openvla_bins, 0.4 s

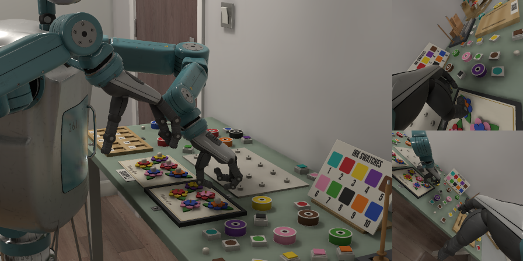R -99 22 1037, 0 96 27, 91 -11 40, 96, tips 15 -12 123, 21 106 124, 4 106 125. L 50 137 1372, -1 96 27, -96 -8 26, 13, tips 17 -27 107, 17 -67 108, 6 -43 74. Base. Camera 564, 0 -96 -27

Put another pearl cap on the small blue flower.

128 128 128 128 128 128 255 128 128 128 128 128 128 128 128 128 123 137 77 127 184 144 36 128 128 128 128 128 128 128 128 128 128 128 128
